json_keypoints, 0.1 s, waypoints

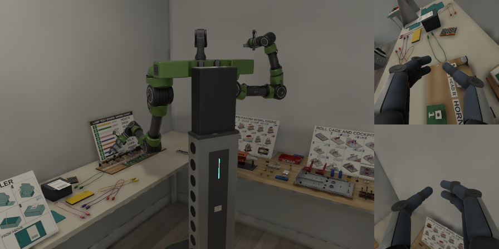R 299 -550 821, 86 -50 -13, -49 -87 8, 15, tips 0 -16 145, 12 16 147, -12 15 147. L 528 417 123, -51 72 -47, 85 33 -42, 21, tips 0 20 145, 12 -19 146, -12 -19 146. Base. Camera -1330 754 804, 87 -43 -26, -44 -90 -1
{"right": {"points": [196.6, -490.4, 837.1, 307.9, -535.2, 819.6, 290.7, -565.5, 822.4], "thumb": [0.0, -16.4, 145.4], "index": [11.5, 15.9, 146.7], "middle": [-11.5, 15.4, 146.6]}, "left": {"points": [589.4, 330.6, 178.8, 545.4, 423.9, 114.1, 510.5, 410.4, 131.5], "thumb": [0.0, 19.8, 145.3], "index": [11.5, -18.6, 146.3], "middle": [-11.5, -18.5, 146.3]}, "base": [0.0, 0.0, 0.000]}

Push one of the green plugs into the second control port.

{"right": {"points": [198.4, -491.3, 836.9, 309.7, -536.1, 819.5, 292.5, -566.4, 822.4]}, "left": {"points": [588.8, 330.6, 179.4, 545.5, 423.9, 114.2, 510.4, 410.4, 131.4], "thumb": [0.0, 20.8, 145.0], "index": [11.5, -19.3, 146.3], "middle": [-11.5, -18.7, 146.4]}, "base": [-16.1, -2.1, 0.047]}
